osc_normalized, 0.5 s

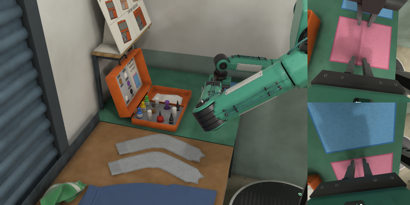R 429 -278 13, 0 0 -100, -100 0 0, 24. L 430 -144 16, 0 -47 -88, -100 1 0, 23. Base. Camera 251 1264 999, 28 -78 -55, -95 -32 -3

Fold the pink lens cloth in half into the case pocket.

[0.001, 0.001, 0.000, -0.003, -0.002, 0.002, 0.66, 0.002, 0.000, 0.000, -0.005, 0.002, -0.001, 0.66, 0.000, 0.000, 0.000]
